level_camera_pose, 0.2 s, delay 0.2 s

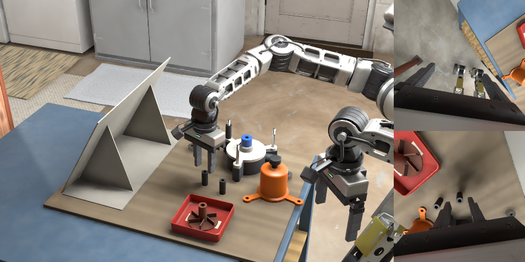R 9 883 1257, 0 100 0, -72 0 70, 40. L 267 730 856, 0 100 0, -31 0 95, 110. Base. Camera 963, -1 52 85, 100 1 0
R502721564500600500428500570040 L567682464500600500469500595110 B500500500

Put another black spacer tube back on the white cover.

R502728564
